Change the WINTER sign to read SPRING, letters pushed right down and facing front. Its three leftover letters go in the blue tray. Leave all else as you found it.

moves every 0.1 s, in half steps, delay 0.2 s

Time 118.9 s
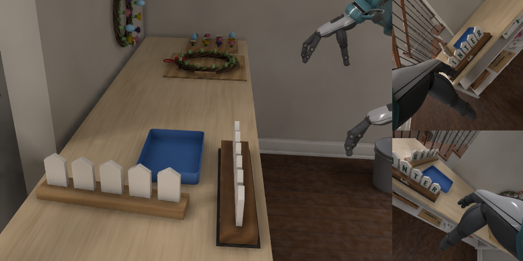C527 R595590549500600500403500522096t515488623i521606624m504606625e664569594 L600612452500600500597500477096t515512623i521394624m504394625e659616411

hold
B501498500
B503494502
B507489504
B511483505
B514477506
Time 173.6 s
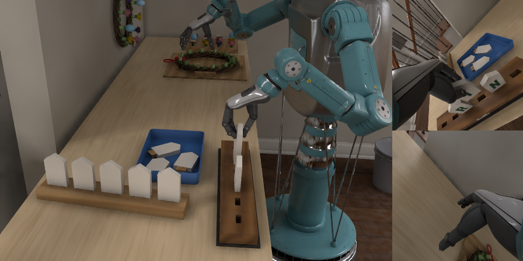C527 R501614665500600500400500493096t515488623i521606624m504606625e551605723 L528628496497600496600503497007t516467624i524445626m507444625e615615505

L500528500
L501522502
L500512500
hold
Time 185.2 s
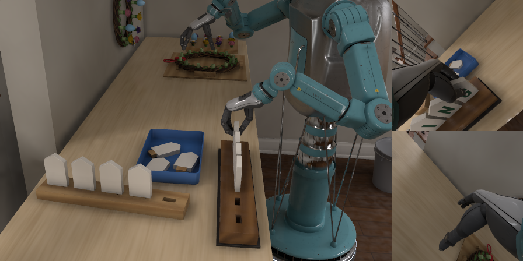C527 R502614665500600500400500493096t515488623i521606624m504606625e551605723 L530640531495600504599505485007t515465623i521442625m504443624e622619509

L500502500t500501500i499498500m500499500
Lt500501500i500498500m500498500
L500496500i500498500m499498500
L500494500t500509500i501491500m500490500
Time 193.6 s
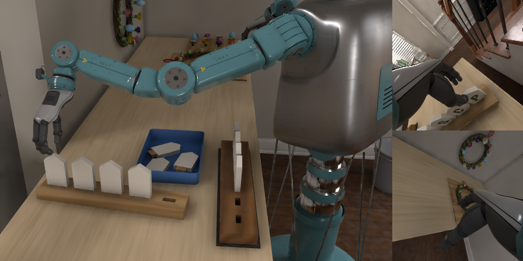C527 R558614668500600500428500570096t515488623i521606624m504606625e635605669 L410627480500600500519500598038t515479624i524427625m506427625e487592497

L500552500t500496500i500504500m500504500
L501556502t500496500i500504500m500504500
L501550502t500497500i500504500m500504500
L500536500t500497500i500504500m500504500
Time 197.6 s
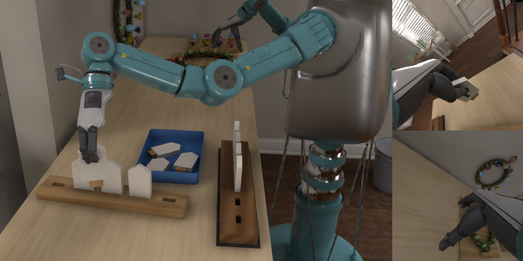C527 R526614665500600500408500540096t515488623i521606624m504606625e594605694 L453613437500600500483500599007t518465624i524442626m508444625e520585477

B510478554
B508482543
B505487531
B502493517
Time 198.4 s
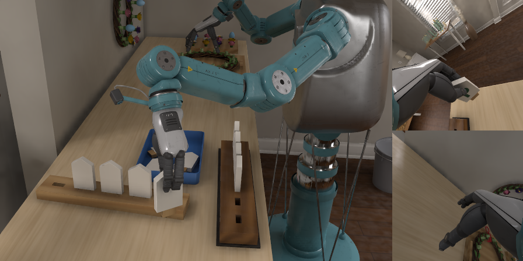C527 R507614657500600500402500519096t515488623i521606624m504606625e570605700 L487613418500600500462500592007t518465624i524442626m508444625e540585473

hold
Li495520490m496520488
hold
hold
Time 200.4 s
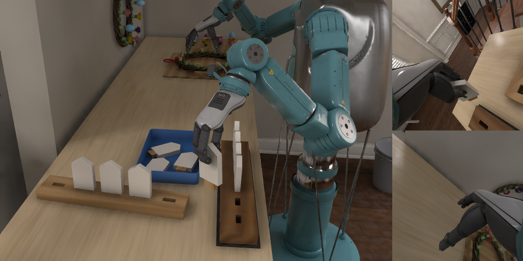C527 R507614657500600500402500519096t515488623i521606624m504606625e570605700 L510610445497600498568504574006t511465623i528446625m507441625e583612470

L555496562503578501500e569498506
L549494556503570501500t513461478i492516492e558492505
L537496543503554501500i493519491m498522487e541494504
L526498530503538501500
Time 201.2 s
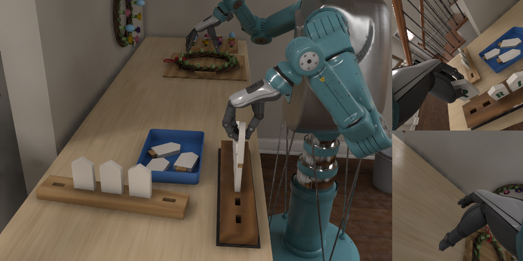C527 R507614657500600500402500519096t515488623i521606624m504606625e570605700 L526609464495600500600505502007t514465623i530445625m506442625e602612471

Lt511460478i490519490
L502508499502498499500
L503524497503494501500t511461478i492522489
L503548495503492503500i498525488m499517490
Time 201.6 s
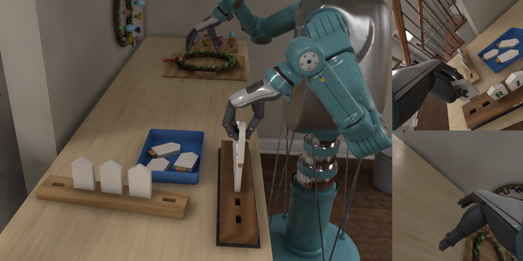C527 R507614657500600500402500519096t515488623i521606624m504606625e570605700 L526609464495600501600505502007t516465624i524442626m506443624e602612472

L503574495503492503500t501461478i498526487m500513492
L501588497
L502588499t498461479m499511493
L500572500t497461479m501509495
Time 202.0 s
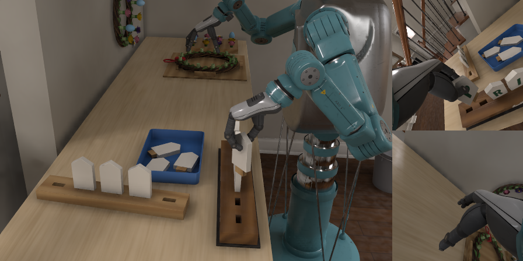C527 R507614657500600500402500519096t515488623i521606624m504606625e570605700 L526620463493600503600506507005t524465624i523441626m504449622e607619480

L500550500
L500534500t495461479m499511494
L500526500
L500516500
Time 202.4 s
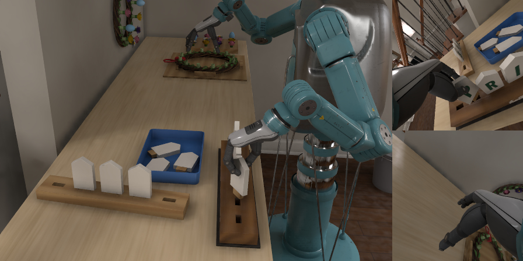C527 R507614657500600500402500519096t515488623i521606624m504606625e570605700 L526634463493600503600506507005t523465624i523441626m503448623e610623486

L502512499t495462479i495525488m498513492
hold
hold
L501500497
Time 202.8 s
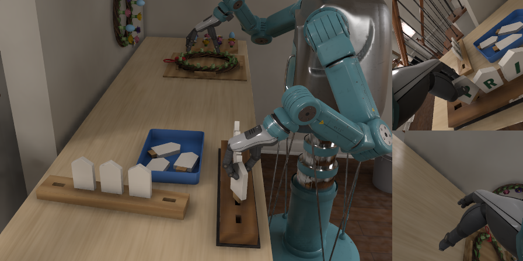C527 R507614657500600500402500519096t515488623i521606624m504606625e570605700 L526635463493600503599507507006t523465624i525441626m506447623e611623486

L501488497t495461479
L499488498t496462479i493523489
Lm501517490
hold
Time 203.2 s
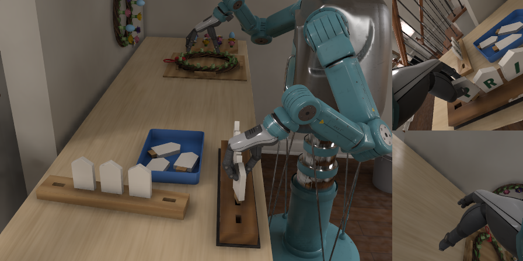C527 R507614657500600500402500519096t515488623i521606624m504606625e570605700 L526634463493600503600506507007t517465624i526443625m504443624e610623485

Lt502461479i493519491m501520489
hold
L500500500498500501500t504461479i494520490
L500502500494502500500t507462480i498522489
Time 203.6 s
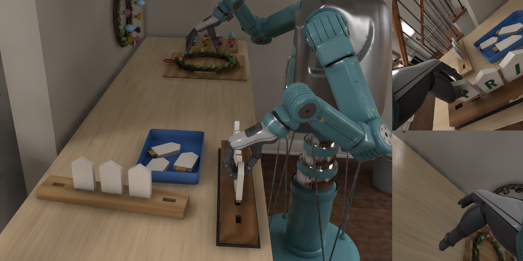C527 R507614657500600500402500519096t515488623i521606624m504606625e570605700 L526634463493600503600506507007t512465623i523444625m505442625e610623485

L501506502492502500500
L499508503t509462480i495517491
L500510500
L499512498t511462480i496518491
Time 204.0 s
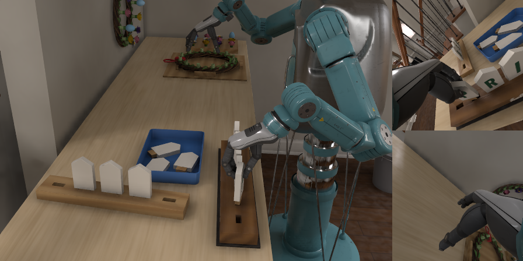C527 R507614657500600500402500519096t515488623i521606624m504606625e570605700 L526634463493600499600507506006t509465623i524446624m507441625e611623486

L500512500
hold
Lt512461480i499520490m498521488
hold
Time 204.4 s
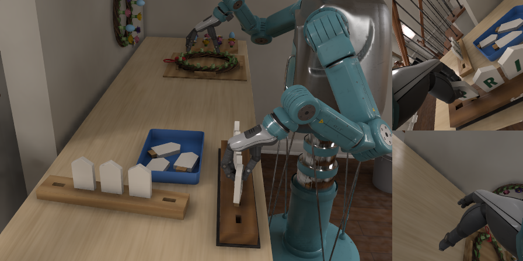C527 R507614657500600500402500519096t515488623i521606624m504606625e570605700 L526635463492600499600508506007t508465623i520445624m507441625e611623487

hold
L501516497
L501526497t512461479i497519490
L501534497
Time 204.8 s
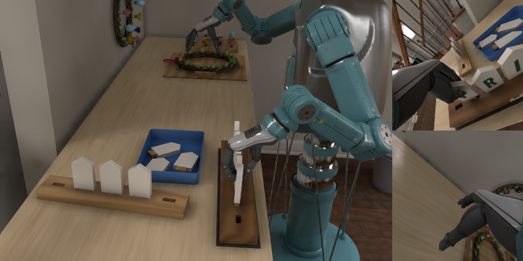C527 R507614657500600500402500519096t515488623i521606624m504606625e570605700 L526635463492600499600508506007t510465623i522445625m505442625e611623487

L501540496t510460478i497518491
L502544493
L501536496
L501526497i500520490m500520490
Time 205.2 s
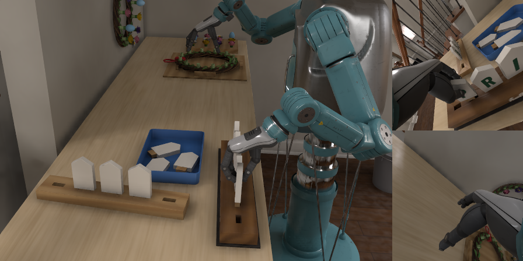C527 R507614657500600500402500519096t515488623i521606624m504606625e570605700 L526639463492600499600508506007t510465623i520445624m505442624e612624489

hold
hold
Li494519491
hold
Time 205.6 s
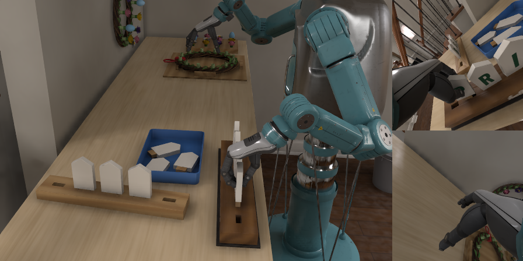C527 R507614657500600500402500519096t515488623i521606624m504606625e570605700 L526641463492600498600508506007t512465623i526445624m506442624e612625489

L501512497
L501502496
L501492496
L499484498
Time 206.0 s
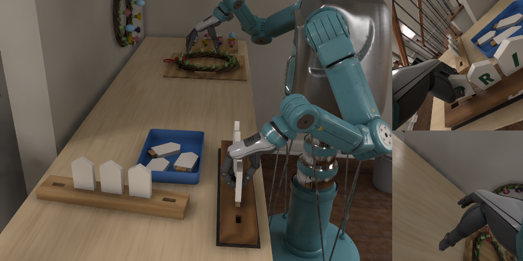C527 R507614657500600500402500519096t515488623i521606624m504606625e570605700 L526641463493600499600508506007t512465623i527445625m507442625e612625489

L501482502
L501488502t510460478i493517491m498522487
hold
hold
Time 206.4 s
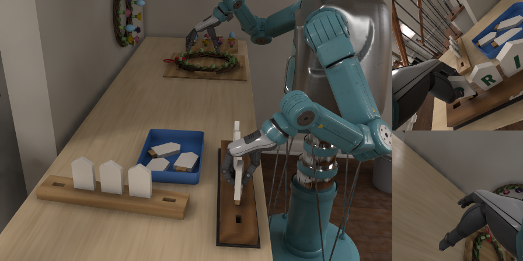C527 R507614657500600500402500519096t515488623i521606624m504606625e570605700 L526638463493600499600507506006t510465623i526446624m507441626e612624488

Li501522489m499520488
L500500500502500499500
L499500498508500500500
L499502498515496502500i497521490
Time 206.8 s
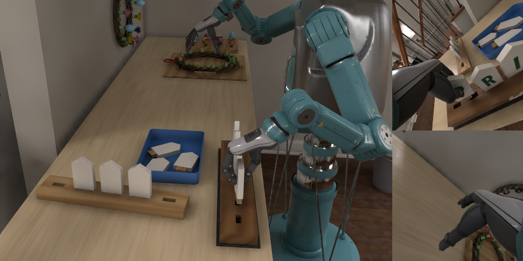C527 R507614657500600500402500519096t515488623i521606624m504606625e570605700 L526638463493600499600507506007t512465623i521444625m505442625e612624487

L499502498521494502500
L501502497525494500500
L501502497523494501500
L499504498518494503500
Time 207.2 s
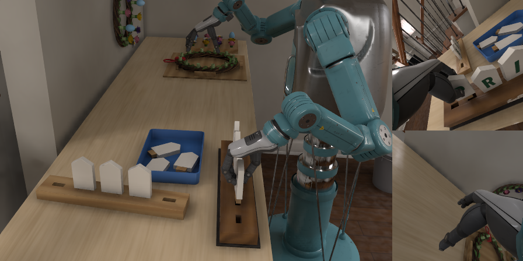C527 R507614657500600500402500519096t515488623i521606624m504606625e570605700 L526638463492599511599507510007t512465623i523444625m505442625e610624487

L500502500509498501500t508461479
hold
L500500500500500500500
L500500500
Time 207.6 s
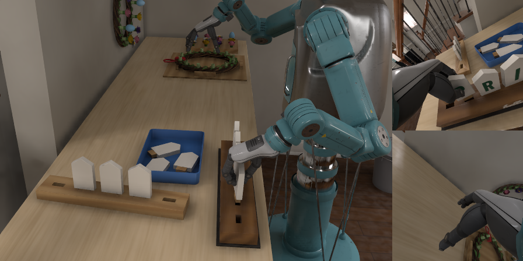C527 R507614657500600500402500519096t515488623i521606624m504606625e570605700 L526638463491597521599506513007t512465623i523444625m505442625e609624487

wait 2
L499502498500510500500
L501502496499518498500
L501502497499516498500t507461479i497520491m500520489
hold
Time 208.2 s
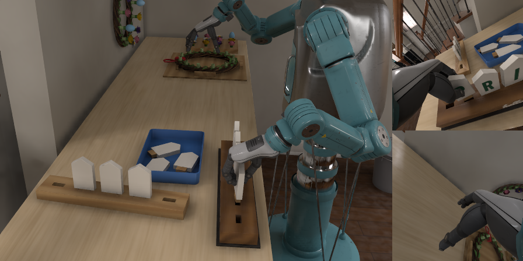C527 R507614657500600500402500519096t515488623i521606624m504606625e570605700 L526639463492597522599506509007t512465623i523444625m505442625e609623485

Lt507461479i498521490
L500500500t507461479i500524488
hold
L500500500503504501500i497520491
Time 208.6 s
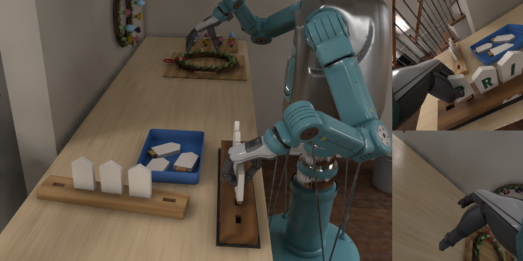C527 R507614657500600500402500519096t515488623i521606624m504606625e570605700 L527639463494597522600506504007t511465623i521443625m504442625e609623485

L500500500506514505500t507461479i496518491
L500500500504516505500
L498500501503510503500i498521489
hold
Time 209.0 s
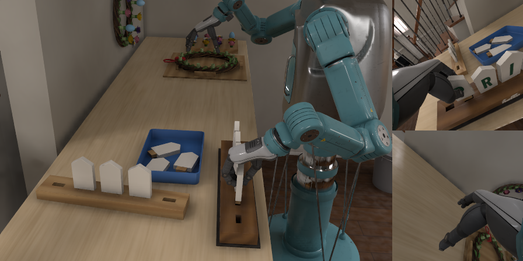C527 R507614657500600500402500519096t515488623i521606624m504606625e570605700 L527639463493597524600507498007t509465623i521444625m504442625e608622484

L500500500500500500500i497519491
Li496516493m500521488
L500500500497496499500i494512495m500522487
L501500502495478497500t513462480i494508496m499523486
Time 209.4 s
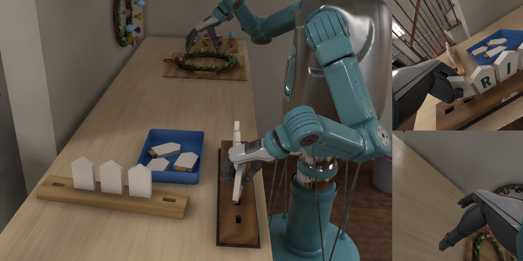C527 R507614657500600500402500519096t515488623i521606624m504606625e570605700 L526639463493597525600508495005t507465623i528448624m505441626e608622484

L499500504492462494500i496512494m497524486
L501500504494470495500t515463481i496514493
hold
Lt516463481m497525485
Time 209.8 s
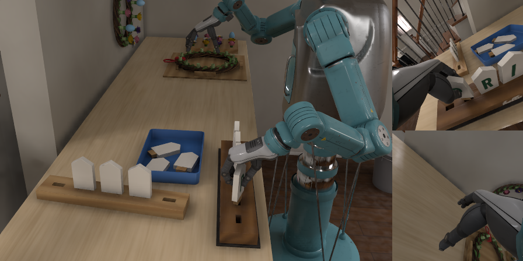C527 R507614657500600500402500519096t515488623i521606624m504606625e570605700 L526639463492598520599506512005t505463622i524447624m507440626e610624487

Li499517492
hold
L500498500t517468485i501516492m498520488
L500496500t517472489i504514494m499516492
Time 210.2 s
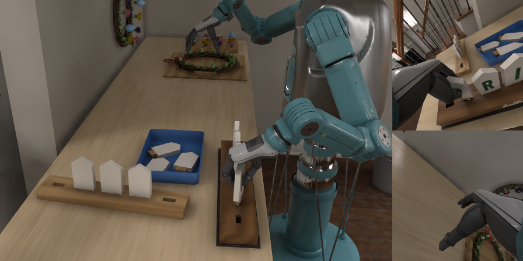C527 R507614657500600500402500519096t515488623i521606624m504606625e570605700 L526639463492598520599506514005t504465622i517446624m507442625e610624487

Lt517475491i504512495m500513493
L500498500t514477492i502508497m499512494
Lt510479493i499502499
Lt508481494m498510495
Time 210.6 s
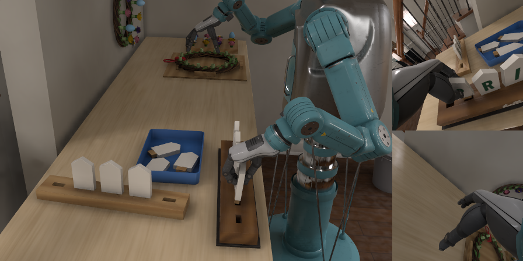C527 R507614657500600500402500519096t515488623i521606624m504606625e570605700 L526638463492598520599505514007t510467624i524447624m508443625e610624487

Lt505482494i499507497m499508496
Lt503483495m500507497
Lt502484495m500506497
Li498507498
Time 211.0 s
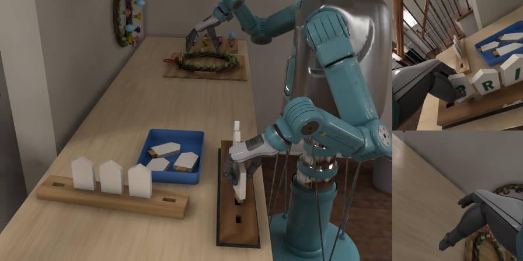C527 R507614657500600500402500519096t515488623i521606624m504606625e570605700 L526638463492598520599505514009t515467624i525442625m506443625e610624487

L497500499501508496500t502484495
L495500497502518493500e480488475
L492500496505526488500t502485495
L491500497504528486500
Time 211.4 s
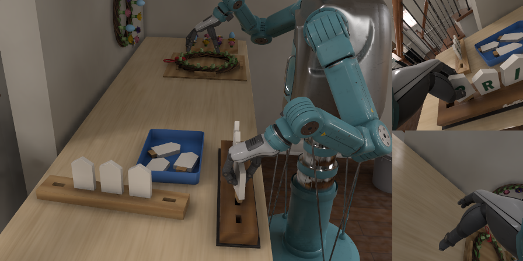C527 R507614657500600500402500519096t515488623i521606624m504606625e570605700 L526638463494598520599504510009t514467624i524443626m506443625e608623484

L491498499505526488500
L494498500503520491500
L497498499501512496500t501485496
hold
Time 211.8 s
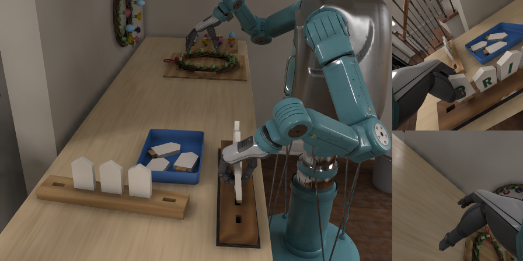C527 R507614657500600500402500519096t515488623i521606624m504606625e570605700 L525638463507597523600495492009t514467624i524443626m506443625e603618477

hold
hold
L504502499500494506500
L506502500500490515500
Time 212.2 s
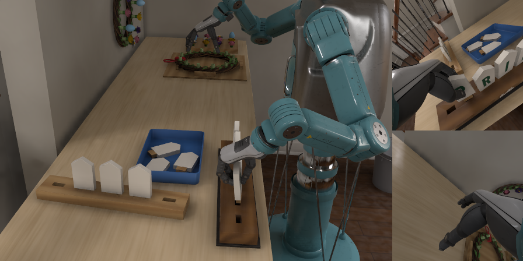C527 R507614657500600500402500519096t515488623i521606624m504606625e570605700 L525638463509597523599494488009t513467625i524443625m506443625e602617476

L511502501500490519500
L508502500499490517500
Lt501485495
hold
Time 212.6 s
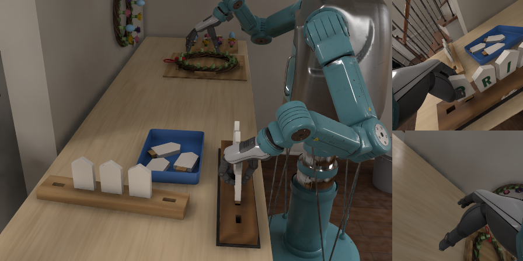C527 R507614657500600500402500519096t515488623i521606624m504606625e570605700 L526639463498597523600504494009t513467625i524443625m506442625e607622482

L500500500
hold
hold
L501502502500494500500
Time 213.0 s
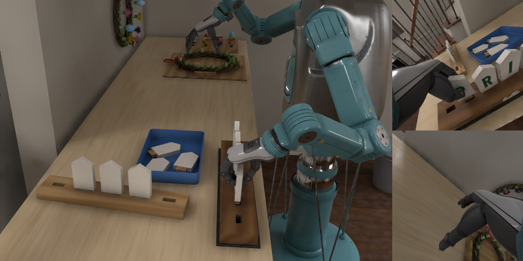C527 R507614657500600500402500519096t515488623i521606624m504606625e570605700 L526639462495597523600506496009t512467624i524443625m506442625e607622483

L501502502499488498500
L501504502499490498500
L500508500
L500510500
